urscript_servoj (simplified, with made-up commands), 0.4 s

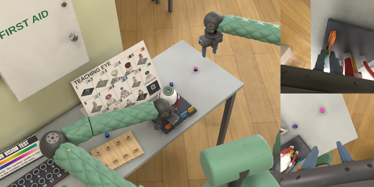R joints 124 52 -112 100 -69 92 -135, 765 -325 241, 0 0 -100, -1 -100 0, 51. L joints 102 38 -102 129 86 -58 19, 578 -32 49, 11 -39 -91, 96 27 0, 14. Torso joints 487. Base. Camera -231 373 1418, 60 -18 -78, -38 -92 -8
right: servoj([2.1703, 0.9096, -1.9635, 1.7525, -1.2088, 1.5999, -2.3596])
right: rq_move(137)
left: servoj([1.7747, 0.6582, -1.7723, 2.2598, 1.5016, -1.0073, 0.3371])
left: rq_move(223)
set_torso([0.487])
set_base([0.000, 0.000, 0.0000])

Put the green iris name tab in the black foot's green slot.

right: servoj([2.1716, 0.9099, -1.9629, 1.7525, -1.2081, 1.6011, -2.3596])
left: servoj([1.8090, 0.6608, -1.7664, 2.2650, 1.5403, -1.0125, 0.3337])
set_torso([0.486])
set_base([0.000, 0.000, -0.0001])
